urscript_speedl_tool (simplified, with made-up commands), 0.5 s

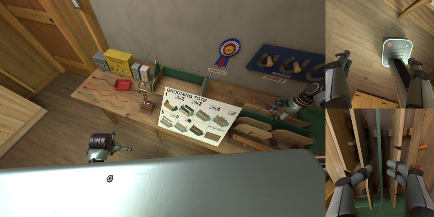R 672 601 305, 1 100 4, 40 -4 91, 32, tips 0 -25 145, 12 24 147, -12 24 147. L -268 720 116, 0 100 0, 100 0 6, 126, tips 0 75 145, 12 -74 147, -12 -74 147. Base. Camera 757, 0 87 50, 100 0 0

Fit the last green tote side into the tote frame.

right: speedl(in_tool([-0.001, -0.001, 0.010, 0.00, 0.00, 0.00]), a=5)
right: rq_move(191)
right: set_thumb([0.000, 0.000, 0.000])
right: set_index([0.000, 0.000, 0.000])
right: set_middle([0.000, 0.000, 0.000])
left: speedl(in_tool([0.001, 0.000, 0.011, 0.00, 0.00, 0.00]), a=5)
left: rq_move(0)
left: set_thumb([0.000, 0.000, 0.000])
left: set_index([0.000, 0.000, 0.000])
left: set_middle([0.000, 0.000, 0.000])
set_base([0.000, 0.000, 0.000])
